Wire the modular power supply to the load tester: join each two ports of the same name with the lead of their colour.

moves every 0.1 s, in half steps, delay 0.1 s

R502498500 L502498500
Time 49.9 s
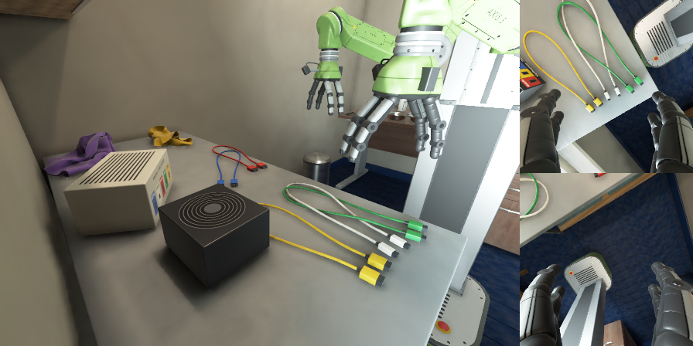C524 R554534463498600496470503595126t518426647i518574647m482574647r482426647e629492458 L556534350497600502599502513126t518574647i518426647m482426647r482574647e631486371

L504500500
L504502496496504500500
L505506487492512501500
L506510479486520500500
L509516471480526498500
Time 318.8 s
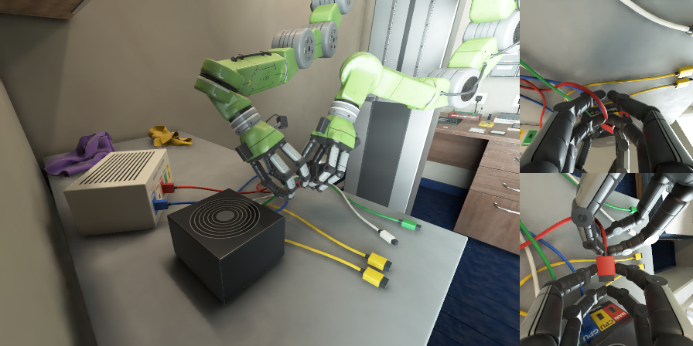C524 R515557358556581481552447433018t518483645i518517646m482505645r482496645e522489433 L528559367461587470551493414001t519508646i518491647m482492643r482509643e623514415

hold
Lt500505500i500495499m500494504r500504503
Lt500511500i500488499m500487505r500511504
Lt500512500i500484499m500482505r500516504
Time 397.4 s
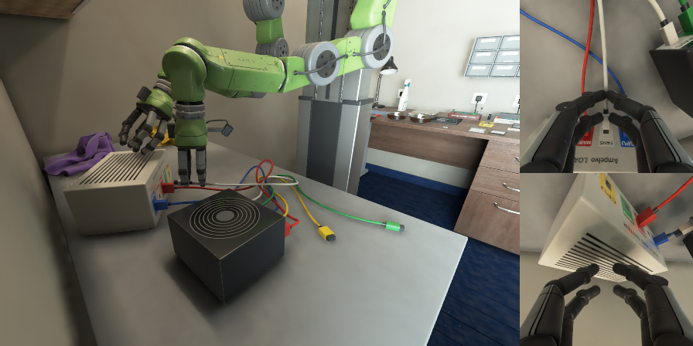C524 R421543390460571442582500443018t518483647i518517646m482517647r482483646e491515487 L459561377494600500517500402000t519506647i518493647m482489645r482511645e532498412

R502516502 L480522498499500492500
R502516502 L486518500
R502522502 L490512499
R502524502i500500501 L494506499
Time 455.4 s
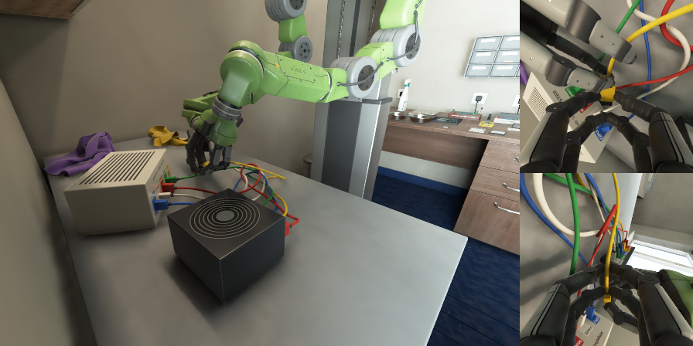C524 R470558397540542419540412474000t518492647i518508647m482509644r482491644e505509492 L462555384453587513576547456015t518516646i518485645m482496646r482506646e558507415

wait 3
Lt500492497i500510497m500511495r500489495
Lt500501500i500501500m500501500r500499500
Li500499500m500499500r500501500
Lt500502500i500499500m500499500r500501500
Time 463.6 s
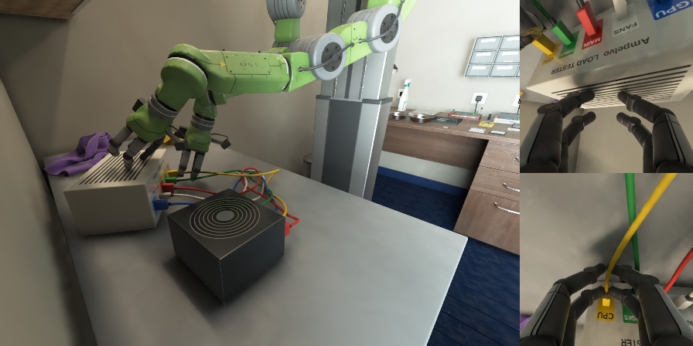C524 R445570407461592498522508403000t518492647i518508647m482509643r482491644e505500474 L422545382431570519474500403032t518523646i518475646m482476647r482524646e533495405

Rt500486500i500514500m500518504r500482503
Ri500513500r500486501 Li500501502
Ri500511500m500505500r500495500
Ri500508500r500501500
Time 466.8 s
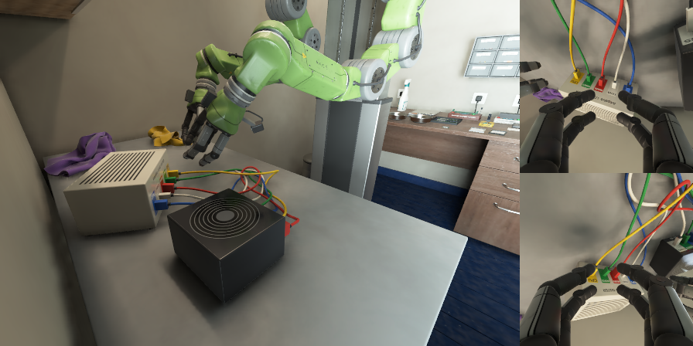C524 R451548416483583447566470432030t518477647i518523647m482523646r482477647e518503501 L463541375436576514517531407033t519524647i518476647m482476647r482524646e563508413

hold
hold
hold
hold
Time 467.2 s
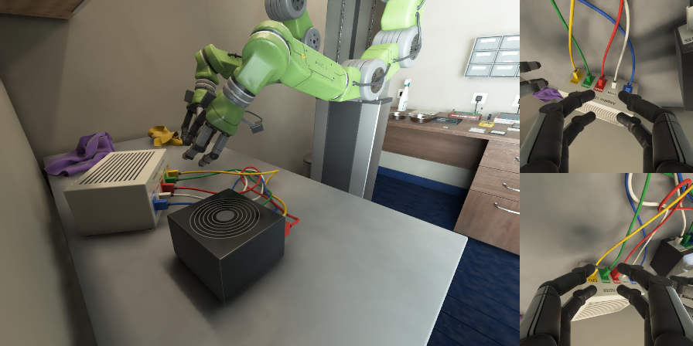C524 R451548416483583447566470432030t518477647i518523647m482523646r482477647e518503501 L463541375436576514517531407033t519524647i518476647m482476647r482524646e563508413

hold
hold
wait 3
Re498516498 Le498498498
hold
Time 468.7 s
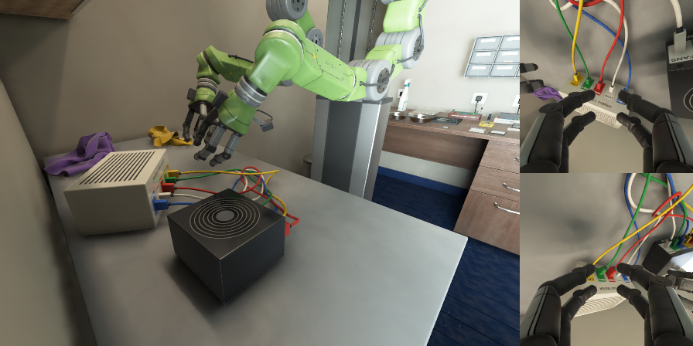C524 R453547417487580442571467438030t518477647i518523647m482523646r482477647e519506503 L469542374437576514521534408033t519524647i518476647m482476647r482524646e566509414

hold
hold
Re498512498 Le498498498
Re498528498
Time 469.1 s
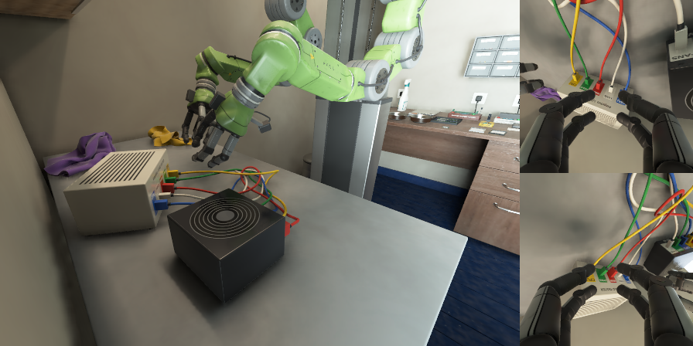C524 R452547417487580442571467437030t518477647i518523647m482523646r482477647e519506503 L468542374437576514521534408033t519524647i518476647m482476647r482524646e566509414

hold
hold
hold
Re493552495
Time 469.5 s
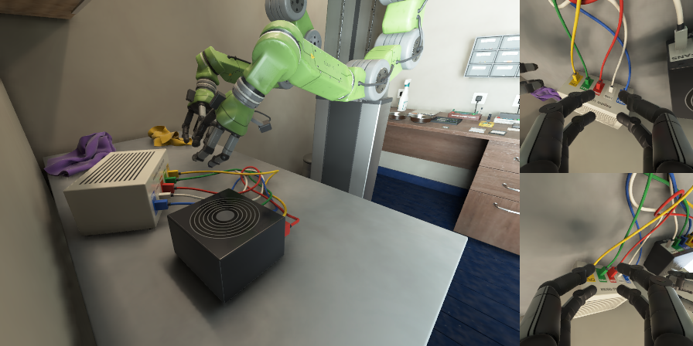C524 R452547417486580442571467437030t518477647i518523647m482523646r482477647e519508503 L468542374437576514521534408033t519524647i518476647m482476647r482524646e566508414

hold
hold
hold
hold
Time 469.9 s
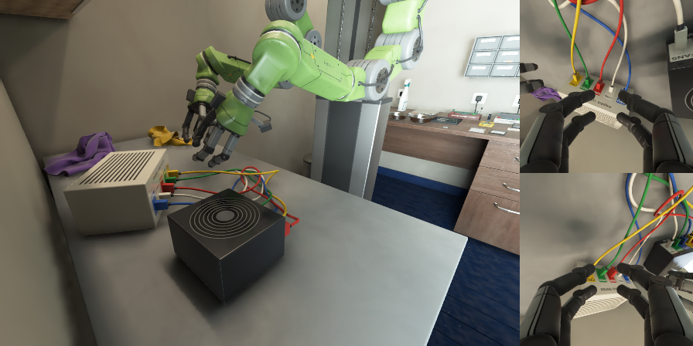C524 R452547417486580442571467437030t518477647i518523647m482523646r482477647e519508503 L468542374437576514521534408033t519524647i518476647m482476647r482524646e566508414

hold
R502498502e498512498 L502498502e500498500
hold
R504498504496496500500 L512500501502498500500
R502498502500500500500 L502498502500500500500
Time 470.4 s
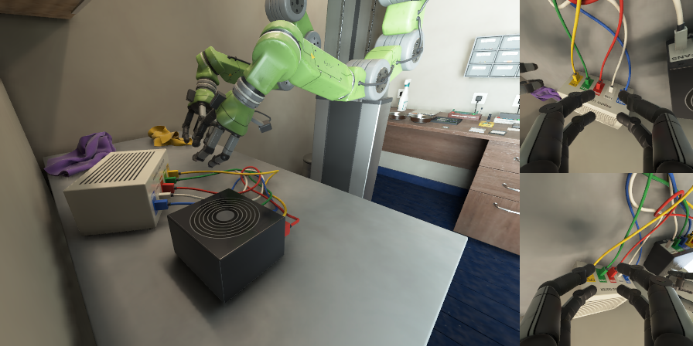C524 R452547417487580442571467438030t518477647i518523647m482523646r482477647e519510502 L468542374437576514521534409033t519524647i518476647m482476647r482524646e566508414

hold
hold
R500500500
hold
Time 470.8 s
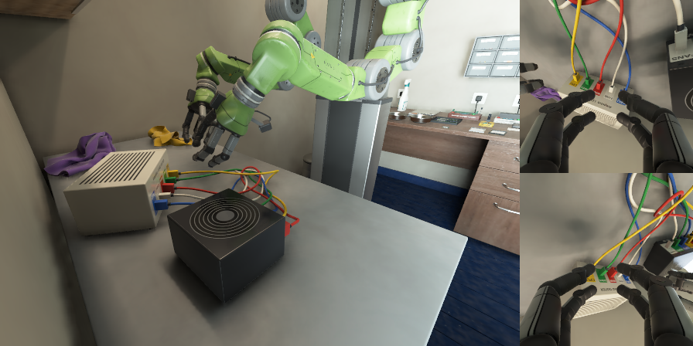C524 R452547417487580442571467437030t518477647i518523647m482523646r482477647e519510502 L468542374437577514521534408033t519524647i518476647m482476647r482524646e566508414

Re500488500 Le500488500
R495496509 L509498493
R482494520 L522496481
R466494536 L539496468
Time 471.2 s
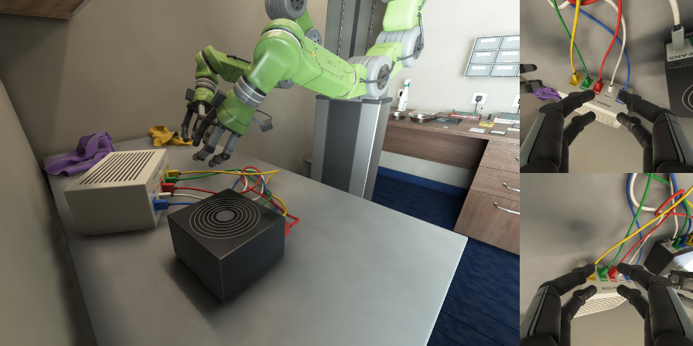C524 R451547418487580442571467437030t518477647i518523647m482523646r482477647e519508503 L469542373437577514521534408033t519524647i518476647m482476647r482524646e567506414

R447488550 L553488452
R434486562 L566488438
R427484568 L575488431
R429482568 L577488429
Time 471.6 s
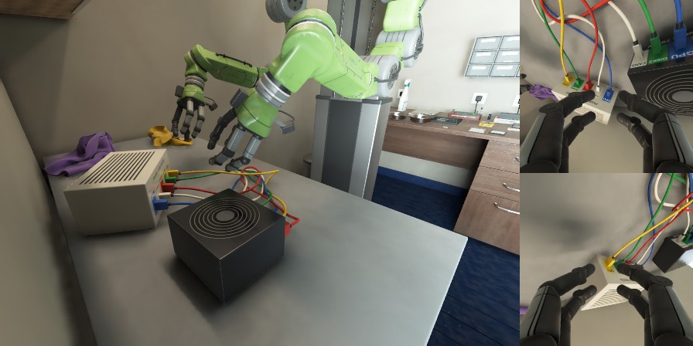C524 R439545429487580442571466438030t518477647i518523647m482523646r482477647e516507501 L481540362437576514521534409033t519524647i518476647m482476647r482524646e570506411

R435484563 L577486427
R444488554 L573486432
R455490545 L568488438
R467492534 L559490447
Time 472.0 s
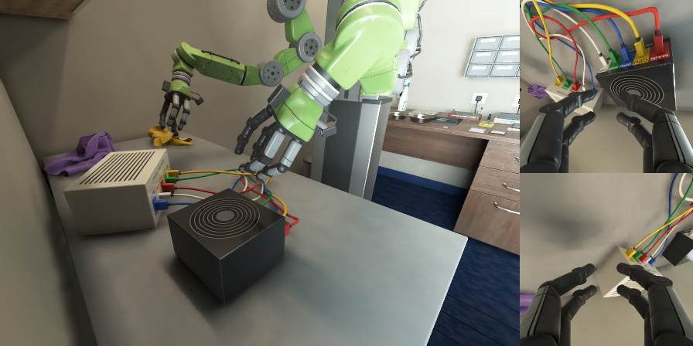C524 R425542442487580442571466438030t518477647i518523647m482523646r482477647e507506500 L497537347437576514521534408033t519524647i518476647m482476647r482524646e574504405

R479492524 L548492459
R488496515 L535492470
L526494479
R500498502 L515496488
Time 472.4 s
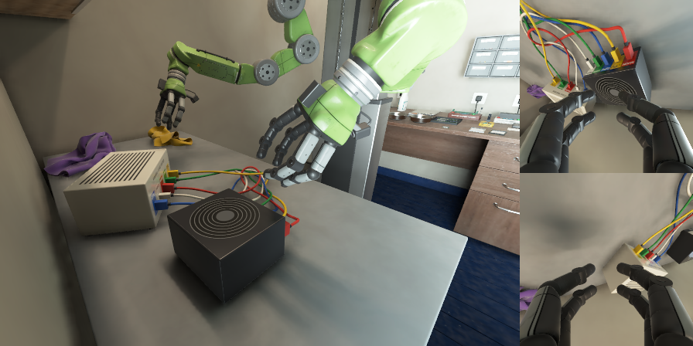C524 R421541446487580442571467438030t518477647i518523647m482523646r482477647e503505501 L506536338437576514521534408033t519524647i518476647m482476647r482524646e576502400

L506498495
L502498500
hold
hold
hold
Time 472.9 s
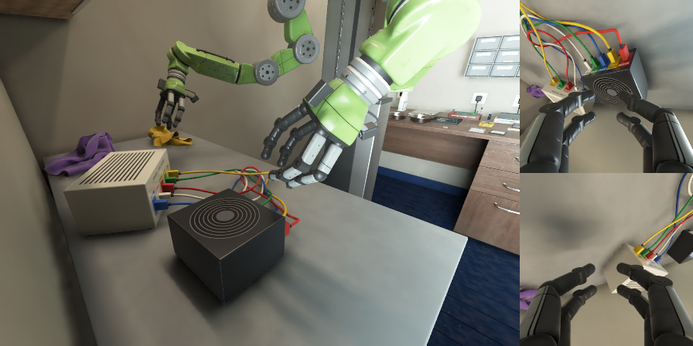C524 R421541446487580442571467437030t518477647i518523647m482523646r482477647e503505501 L507536337437576514521534408033t519524647i518476647m482476647r482524646e577501399

hold
R504498502 L500498502
hold
hold
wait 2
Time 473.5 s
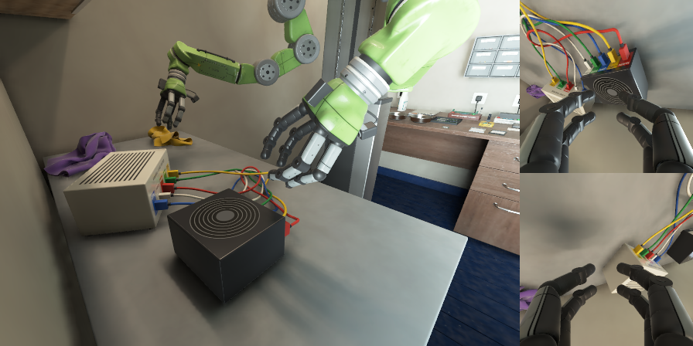C524 R421541446487580442571467437030t518477647i518523647m482523646r482477647e503505501 L507536337437577514521534408033t519524647i518476647m482476647r482524646e576501399

hold
hold
hold
hold
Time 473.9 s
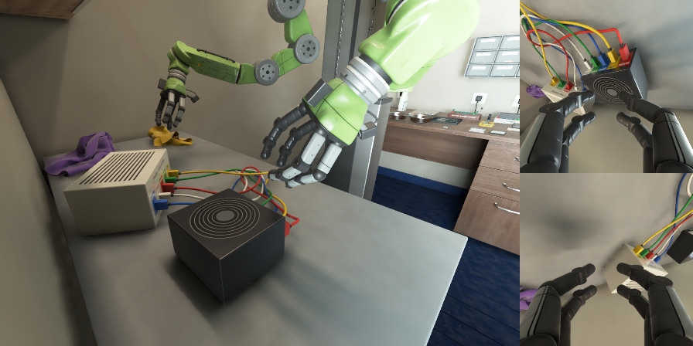C524 R421541446487580442571467437030t518477647i518523647m482523646r482477647e503505501 L507536337437577514521534408033t519524647i518476647m482476647r482524646e576501399

hold
hold
hold
hold
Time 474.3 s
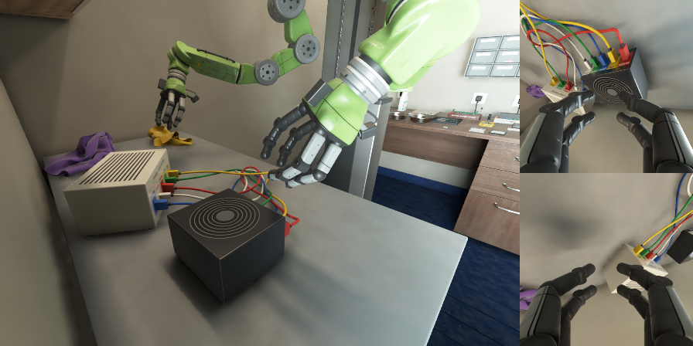C524 R421541446487580442571467437030t518477647i518523647m482523646r482477647e503505501 L507536337437576514521534408033t519524647i518476647m482476647r482524646e576501399

done
